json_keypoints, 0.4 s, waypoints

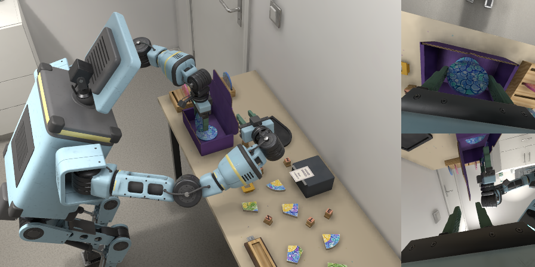R 664 -204 257, -2 98 -19, -100 -3 -3, 35. L 564 -3 90, -1 -1 -100, -2 100 -1, 89. Base. Camera 138 -1341 1455, 21 67 -72, 94 -34 -4
{"right": {"points": [666.8, -321.7, 279.6, 691.5, -203.1, 257.7, 636.7, -204.7, 256.1]}, "left": {"points": [564.6, -1.8, 210.4, 562.7, 51.9, 90.1, 564.9, -57.0, 90.7]}, "base": [0.0, 0.0, 0.000]}

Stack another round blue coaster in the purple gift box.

{"right": {"points": [665.6, -322.7, 278.8, 691.2, -204.1, 258.0, 636.5, -205.2, 256.1]}, "left": {"points": [573.7, -1.2, 173.4, 572.1, 49.7, 52.9, 574.2, -54.1, 53.8]}}
